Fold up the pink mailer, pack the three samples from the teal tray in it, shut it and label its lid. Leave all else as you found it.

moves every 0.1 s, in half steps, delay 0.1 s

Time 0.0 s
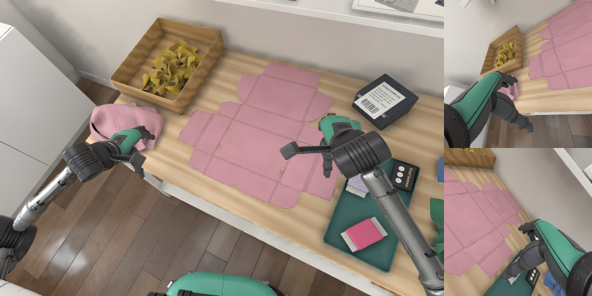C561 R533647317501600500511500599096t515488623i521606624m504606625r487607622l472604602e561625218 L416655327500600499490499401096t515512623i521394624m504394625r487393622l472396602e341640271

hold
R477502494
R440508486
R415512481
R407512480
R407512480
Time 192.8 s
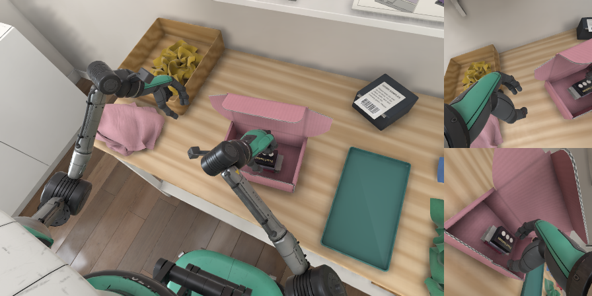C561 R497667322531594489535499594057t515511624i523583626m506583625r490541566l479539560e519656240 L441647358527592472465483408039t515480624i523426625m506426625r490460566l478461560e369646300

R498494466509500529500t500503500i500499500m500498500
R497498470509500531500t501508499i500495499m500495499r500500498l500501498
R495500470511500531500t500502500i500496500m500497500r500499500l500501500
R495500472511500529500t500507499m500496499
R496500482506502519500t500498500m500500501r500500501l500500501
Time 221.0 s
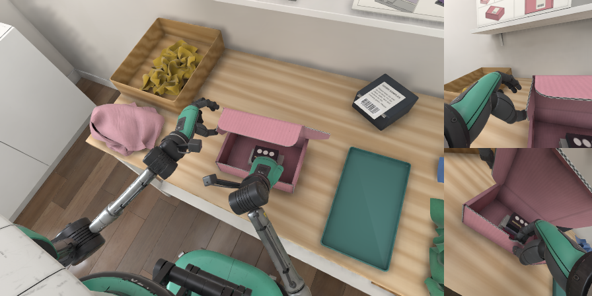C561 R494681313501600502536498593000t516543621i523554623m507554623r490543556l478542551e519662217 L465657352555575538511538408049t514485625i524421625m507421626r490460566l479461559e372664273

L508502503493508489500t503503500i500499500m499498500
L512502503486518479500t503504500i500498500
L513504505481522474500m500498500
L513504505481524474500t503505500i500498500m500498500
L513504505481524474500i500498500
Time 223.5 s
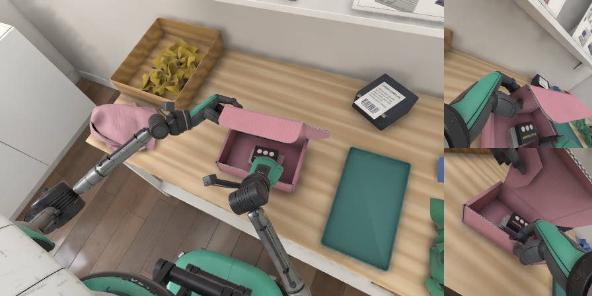C561 R494681313500600502535498593000t516543621i523554623m507554623r490543556l478542551e519662217 L482656351589534469467500405003t516458620i523442623m506438623r490458557l478459552e363649294

L510498503498502500500t503480490i498511496
L510498501t504477489i498513496m499516494
L512500501498502502500t504474487i498513495m499516493
L512500501t504473486i498514495m499517493r500499499
L514500500498502500500
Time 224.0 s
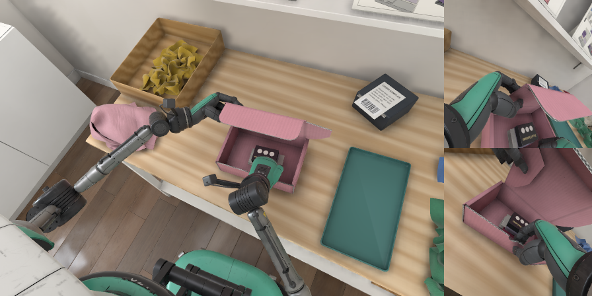C561 R494681313501600502536498593000t516543621i523554623m507554623r490543556l478542551e519662217 L483655352588535468466499406002t515458621i523443623m506439624r490458557l478459552e364648295

L512500499498502500500t504472485i497515494m498518492
hold
hold
hold
L504504498498502500500t506473486i499514494l500500499
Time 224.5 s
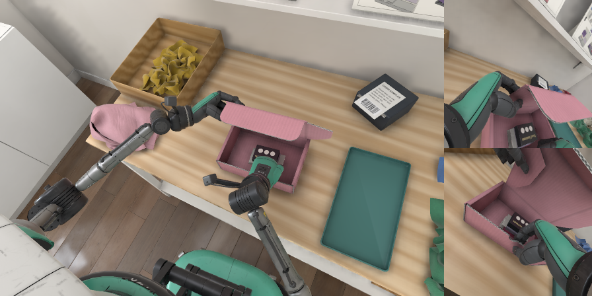C561 R494681314501600502536498593000t516543621i523555623m507554623r490543556l478542551e519662217 L483654352588534467466499406002t514459621i521444624m504439624r490457556l478459552e365648296

L502504498498504500500t505477489i500512495m501516493
L500504498498504500500t504484494i500508497m501512495
Rt504528486i497487495m498487494 L498504498498504500500t503490497i500505499m501508497
R497524494t502521491i498491497m498490496 L496504496498504500500t500496499i499501500m499503499
R499518494t501514495i499494498m499493498 L496506498500504502500t499499499i499500500m499500500
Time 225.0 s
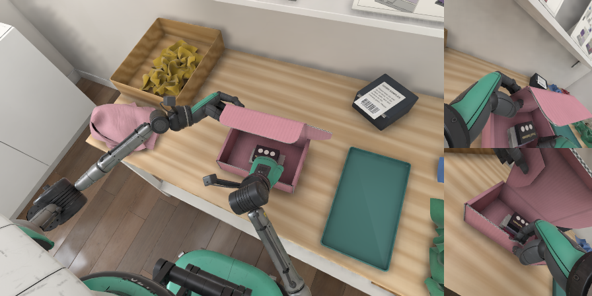C561 R494681313500600502536498593000t516543621i523555624m506554623r490543556l478542551e519662217 L482655351587534465463499407004t515460622i523444624m506439624r490457556l478459551e364648295

R500514496t501504498i500497499m500497499 L494504501500504502500t499499499i499499500m499499500
R500508496t500500499i500499499m501499499 L492504501t500498499m499501500
R500502496t500499499i500500499m501500499 L490502501498504500500t500498499m499501499
R500492496 L488502501t501501499i500498499m499499499
R500474498t500500499i500501500m501500500 L474502505500502500500t501511500i500489500m500491499r500501502l500500502
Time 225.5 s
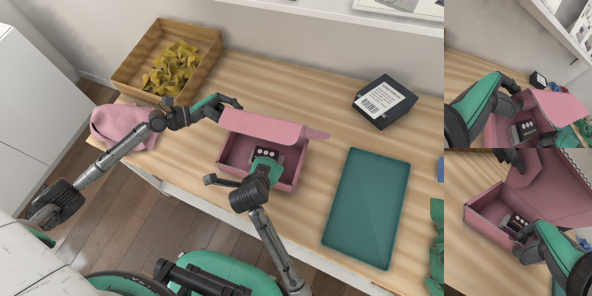C561 R494681313500600500535500594001t516540622i523556623m507556623r490543556l478542551e519663217 L481656351586534462460498408008t513462622i522442625m504437625r490457556l478459551e363648295

R500456498t500497500i500504500m500503500e508492519 L455504509t501508501i501492500m501495500l500501503
R504448496502500502500t499488502i500510502m500511501r500499502l500499501 L439504515500502502500t501514501i501487500m501490500r500502506
R511450489504502504500t499491503i500507502m500509501r500497504l501497503 L431502518503504506500t502512502i501492501m501495501r500501504l501502505
R537464470511506507500t499489502i500509501m499510501r500499505l500499504 L429502516508508517500t501509501m501494501l501500503
R563474451517510512500t500495501i500504500m499503501r500499503l500499503 L431500510513510527500t500503501i501499501m501499501r500500502l501500503
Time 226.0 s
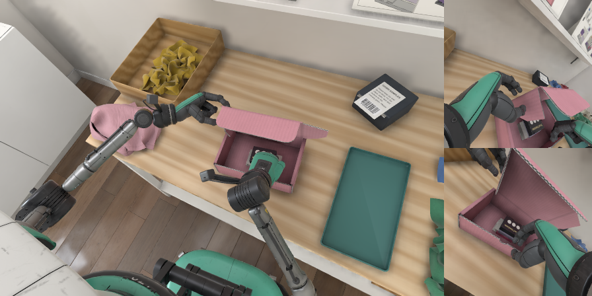C561 R496670311498600503536498593019t515531623i524565625m507565624r490541558l478540553e522661217 L467656354584538461458498409038t515479624i523426625m505426625r490459561l478460555e354644293

R585478449524510519500t500493501i500506500m499505501r500499506l500501504 L445498494518508532500l500500502
R598478455527508523500t500497501i500502501m500501501r500499505l501499504 L461500474518504534500m500501500r500500502
R605478464529506525500t500494500i500505500m500505500r500499505l501499504 L477504456518500536500t500499500r500500502l500500502
R607478470531506525500t500498500i500501500m500502500r500500502 L488506445518498536500i500501500m500501500
R601480487530506521500t500494500i500505500m500506500 L495506438518496536500r500500502l501500501
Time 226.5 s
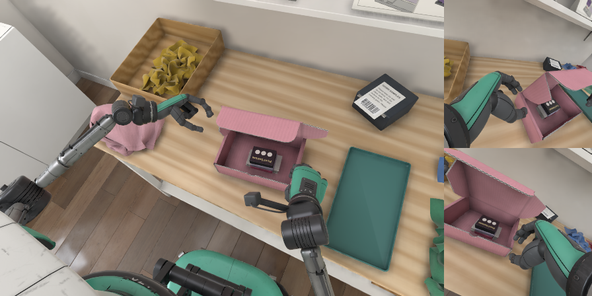C561 R519663301481595526544485588033t515523624i524571625m507571625r490540566l479539559e526654186 L455658349567566466455499411039t515480624i524427626m506426626r490459564l478460558e343635294

R589480508528508517500t500498500i500502500m500502500 L497506436518496536500t500499500r500501502l501501501
R572482536523508512500t500496500i500504500m500504500 L501506439518496536500m500501500
R557484560519508506500t500498500i500501500m500501500 L508510443518496534500t500498500i500501500m500502500
R546484575516508500500t500497500i500503500m500503500 L528512445518498534500t500496499i500503499m500503499
R543484582516508500500 L550516444518500536500t500498500i500502500m500502500e576528536
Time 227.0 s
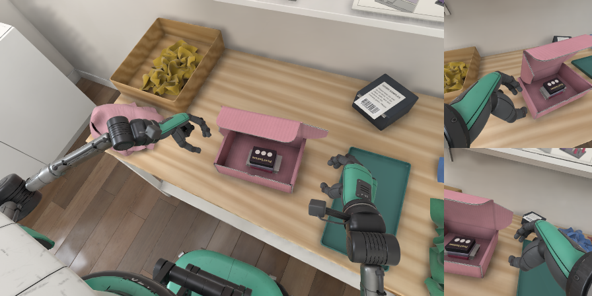C561 R538658309472584546552472581042t515518624i524575625m507576625r490540566l479539559e527655190 L455661334543588481459500409036t515479624i524428626m506428626r490460566l479461560e345635296

R541484584516510500500t500497500i500503500m500503500 L573518446516500538500t500497500i500502500m500502500
R541486584516510500500 L587520450516500536500t500494499i499503500m500503499r500500498l500499498
R539484582516508500500t500498500i500502500m500502500 L593522452516500536500t500499500i500501500m500501500r499500500l500499500
R536486577514508500500 L590524454516500536500t500495499i500503499m500504499r500500499l500500499
R524490550510506501500 L570526462513500529500t500501501i500501500m500501501r500500501l500500501
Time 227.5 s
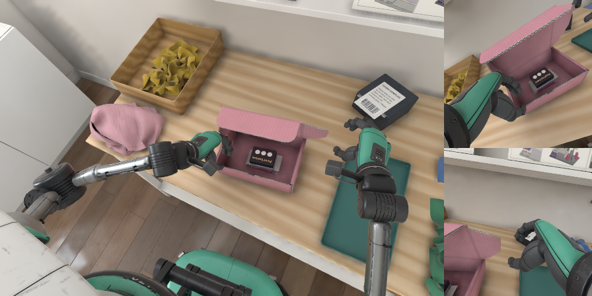C561 R549654331475577559557462573049t515515624i524579625m507579625r490540566l479539559e529657209 L474666321512599495459500409027t515474624i523431625m506431625r490460565l479460559e378642305

L548530477510500519500t500496500i500502500m500502500
R496498502 L523534491505500510500t501485496i499508499m500507498r500500498l500500499e532500499
L510534501t500497500i500503500m500504500r500500501l500501500
L503534506t500500501i500503501m500503501r500500501
L501534506t500501501i501500500m500500501r500500501
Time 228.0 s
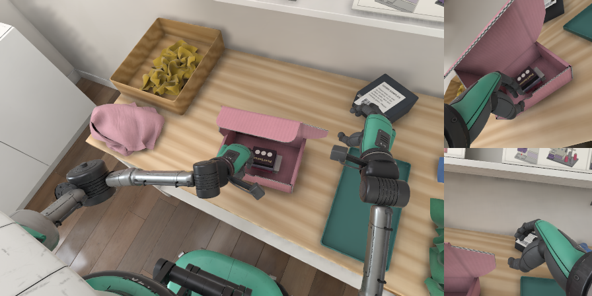C561 R551653335476575562559460570049t515515624i524579625m507579625r490540566l479539559e529657211 L482675318500600500459500409013t515465623i523437625m506437624r490460565l479461559e388643304

L500522504t500495499i500503499m500502499r500499498l500499499
R500500500 L500512500t501492498i500504499m500504498r500500497l501499498
L500508500t501492498r500500497l501499498
L500508500t501494498i499503499m500503499r500500497l500500498
L500506500t500494498i499503499m500503499l500500498
